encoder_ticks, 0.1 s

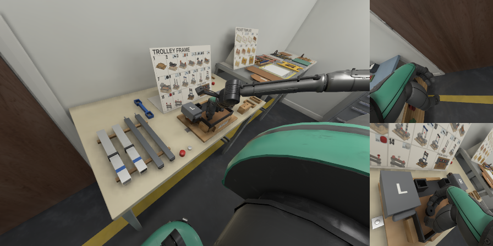R joints 44 120 -52 131 55 -52 91, 392 -492 826, -1 0 -100, 68 -74 0, 25, tips 15 28 124, 23 67 125, 6 68 125, -9 41 57, -21 42 51. L joints -34 61 72 127 65 -86 33, 391 498 929, 0 0 -100, -90 -44 0, 31, tips 15 -24 125, 24 -70 125, 6 -70 125, -10 -40 66, -21 -39 60. Torso joints 157. Base. Head -42 34. Camera 169 -59 1199, 46 -55 -69, -65 -74 16
2544,3414,1451,3537,2674,1457,3085,25,15,28,124,23,67,125,6,68,125,-9,41,57,-21,42,51,1658,2741,2862,3498,2785,1069,2420,31,15,-24,125,24,-70,125,6,-70,125,-10,-40,66,-21,-39,60,157,0,0,2048,1570,2437

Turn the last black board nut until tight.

2516,3500,1399,3507,2768,1759,2768,27,15,26,124,23,68,125,6,69,125,-9,40,59,-21,40,53,1658,2741,2863,3497,2785,1069,2420,31,15,-23,125,24,-70,125,6,-70,125,-9,-40,66,-21,-39,60,157,0,0,2048,1571,2437
